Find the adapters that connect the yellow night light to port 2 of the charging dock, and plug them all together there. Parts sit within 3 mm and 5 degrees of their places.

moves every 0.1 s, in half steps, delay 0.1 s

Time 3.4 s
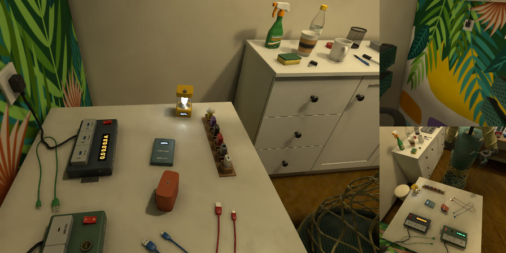C539 R591543329414507551448497414112e647459390

hold
B504500500
B515500500
B530500500
B542500500
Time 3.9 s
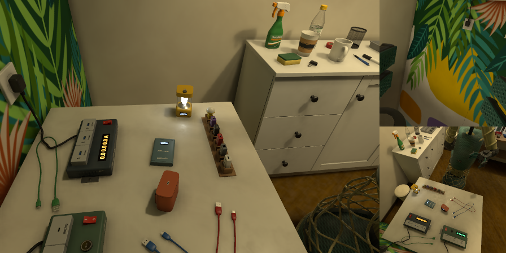C539 R587543329414507551449497414112e644459390

B551500500
B556500500
B556500500
B553500500
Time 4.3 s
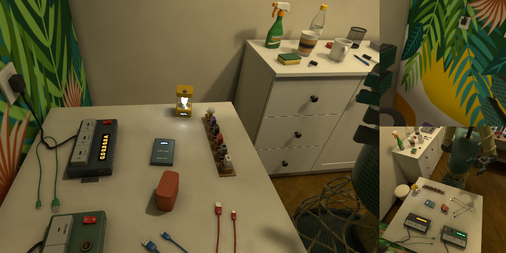C539 R563543328414507551449497414112e622459389

B545500500
B533500500
B519500500
hold
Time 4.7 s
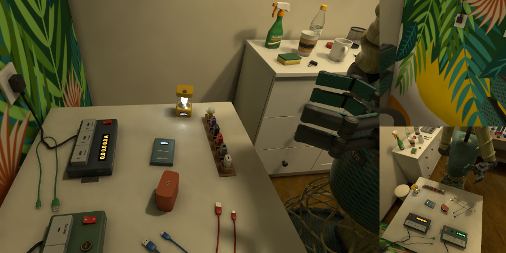C539 R546543328414507551448497414112e603459389

hold
hold
hold
R499504508496502496489
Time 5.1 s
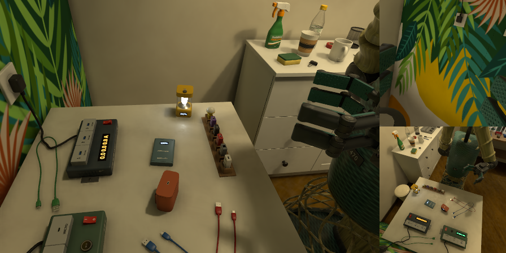C539 R545543328414507551448497414112e601459388

R497508518493504490478
R492514533489506485500
R487518543483506481480
R486524557476508476500
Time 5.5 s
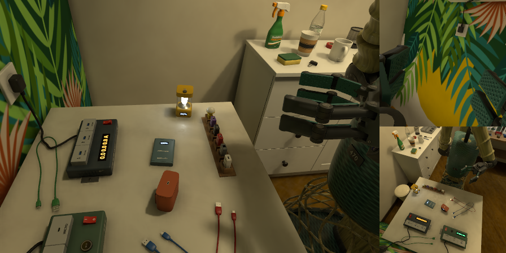C539 R544545333417518553445496416087e598459394

R485528567474512470488
R481532576469514466500
R479534578465514464489
R480534582463514465500e442538648
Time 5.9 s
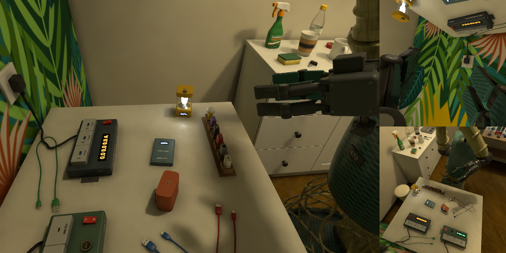C539 R541552348429547553437492423064e587461416

R482534582464514467489e447548654
R482534580464514467500
R482534580462514467500
R480534580462514469500
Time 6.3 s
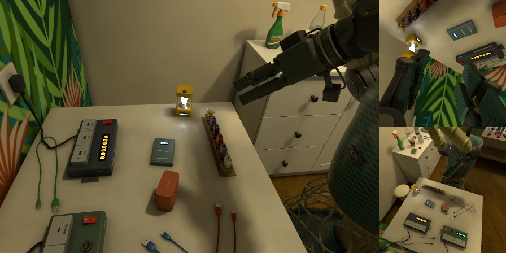C539 R537560365451576542427489433046e576471449

R480534582462514471500
R482534580462516471500e495592653
R482534580460516471500e503602648
R479536578460516473500e516604639
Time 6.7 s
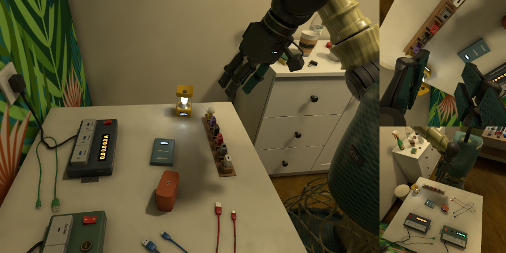C539 R533568383474594520417489445046e573489483

R481538578460518475500e527606630
R483542573460520475500e535608620
R483546571458520477500e542610609
R482554563458520477500e545612597
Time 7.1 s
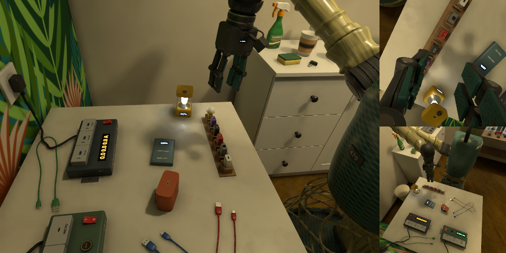C539 R529577400494599491408491461046e578512512

R484562553460522479500e544606581
R488566531465520482500e534590560
R497560508469518484500
R500546494477514488500
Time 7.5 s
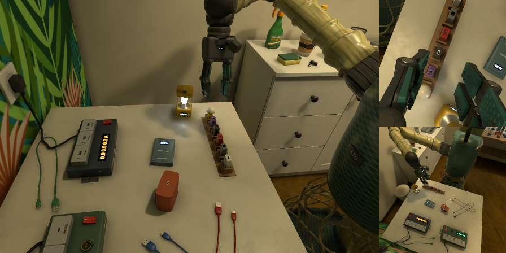C539 R526590409506593463403497478046e587535530

R501528490485510493500
R501512492
hold
hold
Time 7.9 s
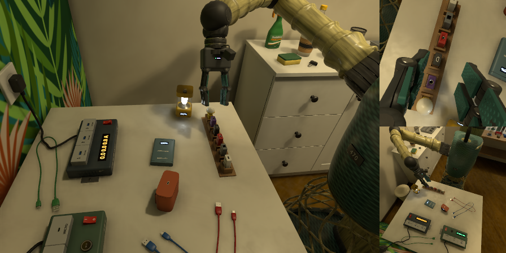C539 R526596408507589454401500484046e589541534

hold
hold
R500500498
hold
R500500498
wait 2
R503516492
R509534483
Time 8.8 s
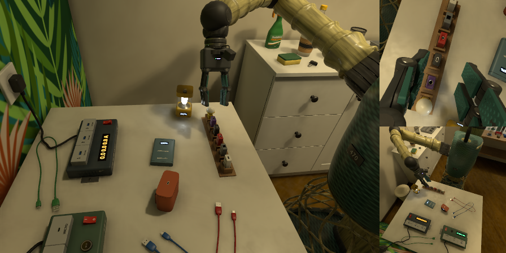C539 R526596407507589455401500484046e589541534

R512550475
R512556473
R510552477
R507544483
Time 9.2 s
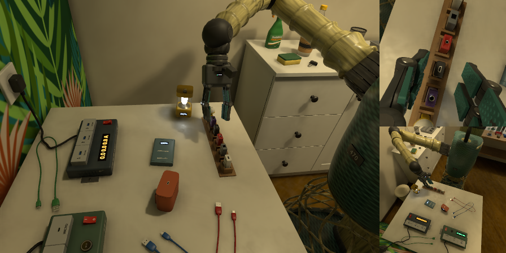C539 R529607402508589455401500484046e585542532

R503532490e490512499
R502520494e494512500
R502508496
R500502498
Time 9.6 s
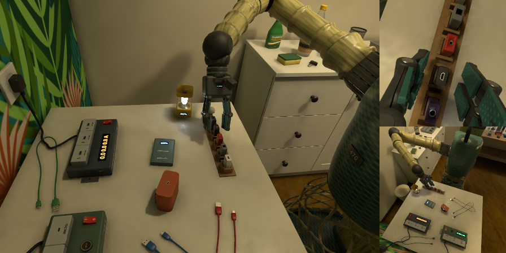C539 R530614400508589455401500484046e583544531

hold
R500500500500500500460
R500498500500500500460
R500498498500500500460
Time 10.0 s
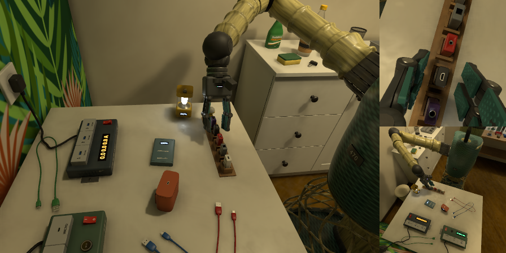C539 R530614400507589455401500484040e583544531

R500500498500500500470
R500500500
hold
hold
hold
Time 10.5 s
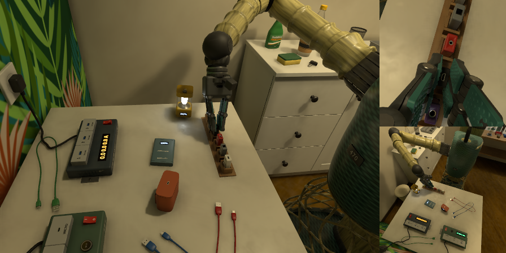C539 R529614400508589454401500484013e583544531

R500484498
R500466498
R498446498
R488434497
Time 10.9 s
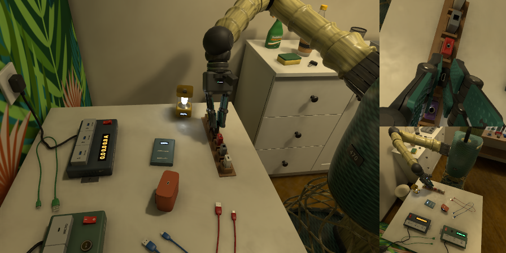C539 R529609400507589454401500484013e583543531

R457434491
R427444485
R406468481e447482458
R396486479e439492454
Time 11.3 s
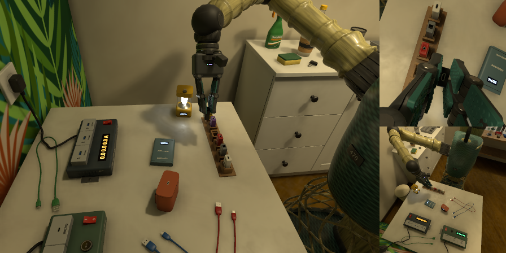C539 R518595398508589455401500484013e580537526

R392494480
R392496480
R392496480
R392496480
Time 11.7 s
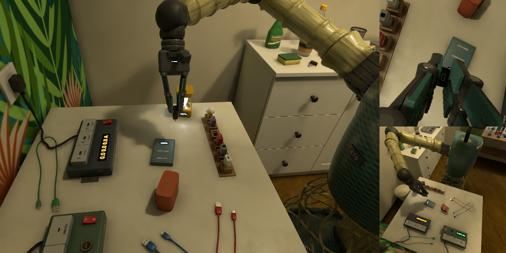C539 R494594394509589455401501483013e566534515

R392496482e442506442
R392498482
R392498480
R392496480
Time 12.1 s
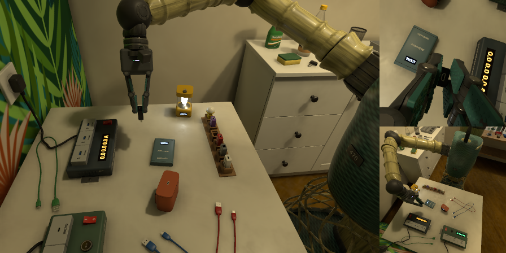C539 R470593390509589455401501483013e553535502

R394496479
R398498481
R415500484
R431498487
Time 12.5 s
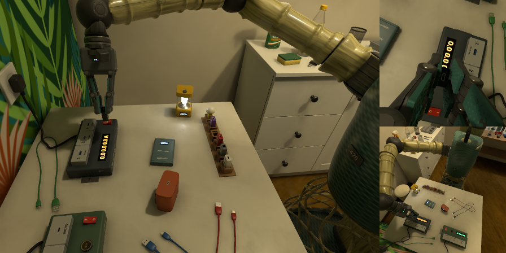C539 R448592385509589454401501483013e541537485

R451498491
R468500494
R484500497
R496500500
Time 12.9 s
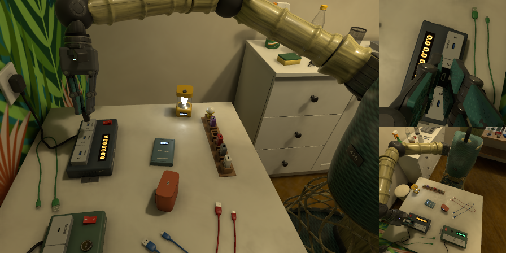C539 R438592384508589455401500484013e535539476

hold
hold
R494516494
R489530489
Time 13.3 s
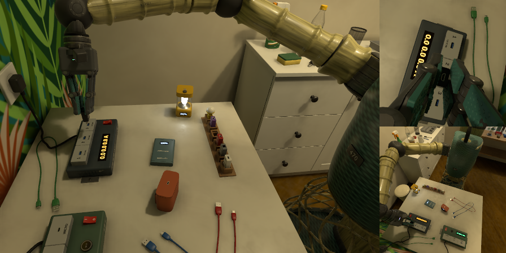C539 R437592384507589455401500484013e535539475

R487538485
R487536487498502502500
R491528491
R496522496
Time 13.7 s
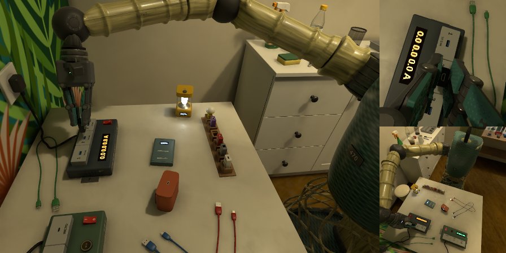C539 R435600381507589454401499485013e532542473

R500514498
R500510498
R500506500
R500506500
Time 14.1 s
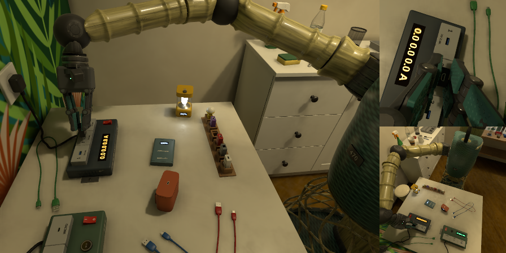C539 R434604381507588454401499485013e532544473

R500508498
R500510498
hold
hold
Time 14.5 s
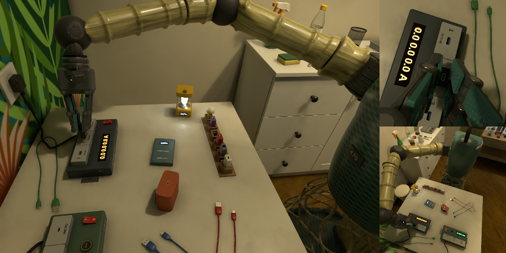C539 R435605381507588454401499485013e532545473

hold
R500510498
R500516498
R498520498
R498524498
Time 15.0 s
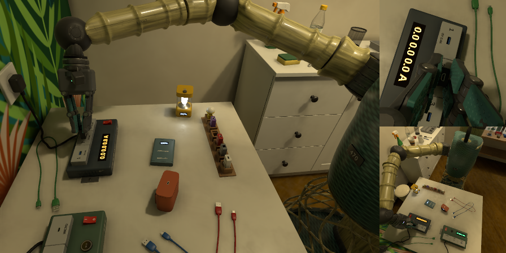C539 R435605381506588454401499485013e531545473

R498524498
hold
hold
R498506500
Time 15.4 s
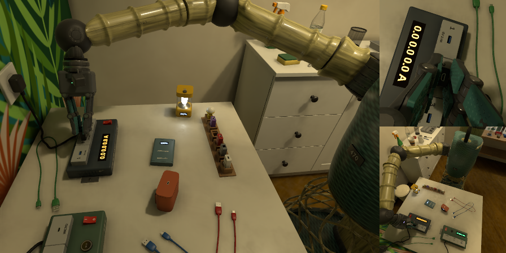C539 R435606381507588454401499485013e531546473

R498498500
hold
hold
R498498500500500502533
hold
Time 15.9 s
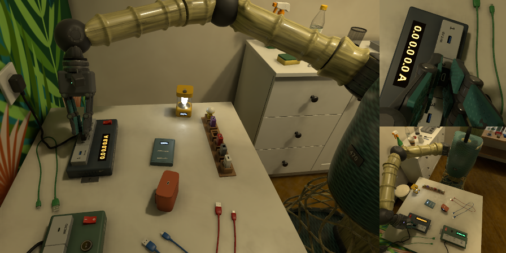C539 R435606380507589454401500485013e531545472

hold
R500498500
hold
hold
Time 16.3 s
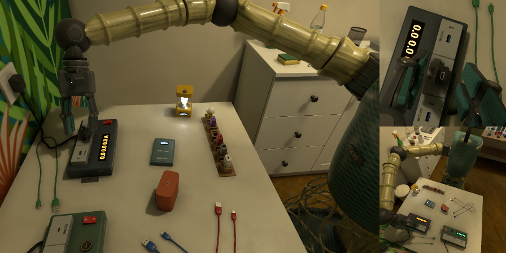C539 R434606381506589454401499485046e531545472

hold
hold
R501478508
R505456516
R529444518e520478533
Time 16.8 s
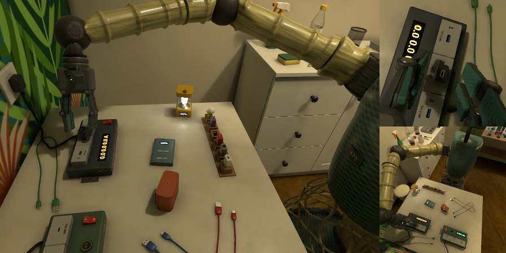C539 R434603382506589454401499485046e532544473

R559450512
R584472502
R600490491
R605502486
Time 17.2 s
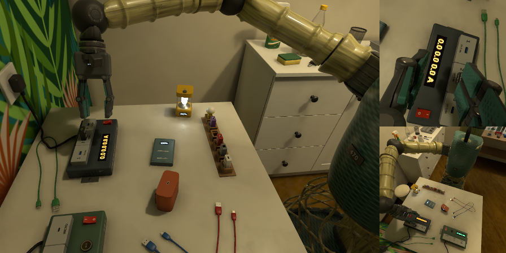C539 R449595384506589454401498485046e538539483

R607506484
R607508484
R607508484
R607506484
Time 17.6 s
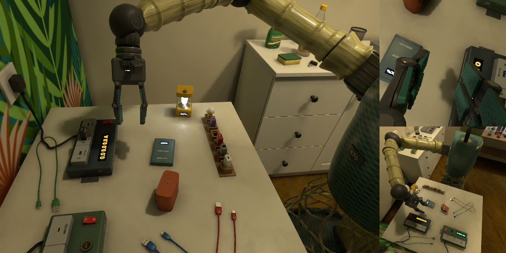C539 R472596381505589454401498485046e548534495

R609506484e533494536
R609508484500498496500
R607508484
R607508484
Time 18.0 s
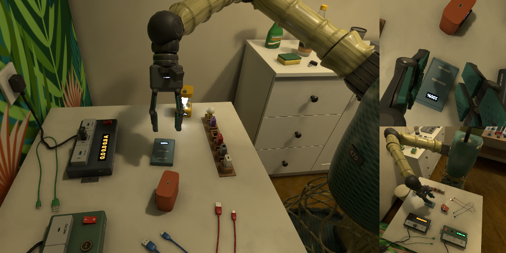C539 R496597377506589454401499485046e556532504

R607508484
R605506484e526490520
R599506485e523492516
R585506488e519490511
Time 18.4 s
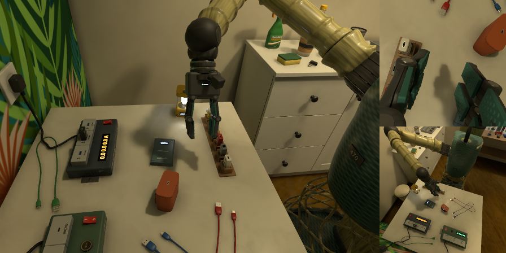C539 R519599374506589454401499485046e563528509

R567504489e515488507
R548504493e506496502
R532504496
R516500497
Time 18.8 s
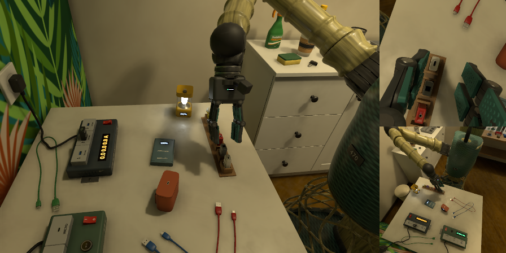C539 R532600373507589454401499485046e566526511

hold
hold
hold
R502514496
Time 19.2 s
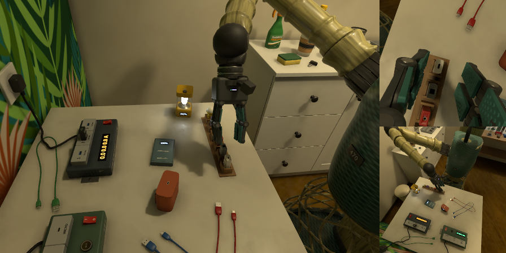C539 R533600372507589454401500484046e566526511

R505530490
R505540486502498500500
R505544486
R505540486
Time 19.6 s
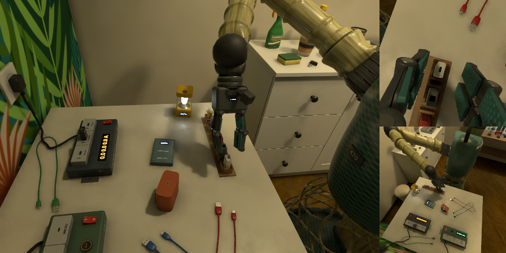C539 R534606370508589455401500483046e564526509

R503534490
R501524492
R502514494
R502506498
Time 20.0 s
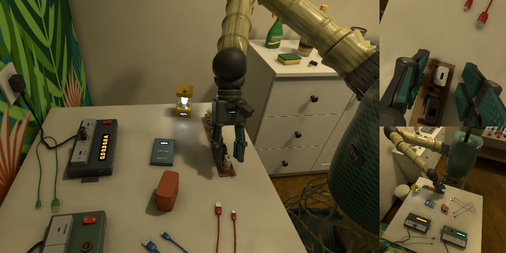C539 R535613368508589455401500483046e560528506

R500502500
hold
R500500498500500500460
R502500498500500500460
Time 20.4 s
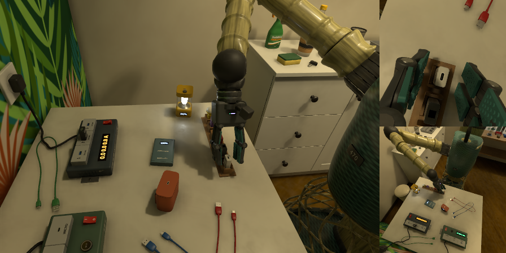C539 R535614368508589455401500483046e560528506

R500498500500500500460
R500498500500500500467
hold
hold
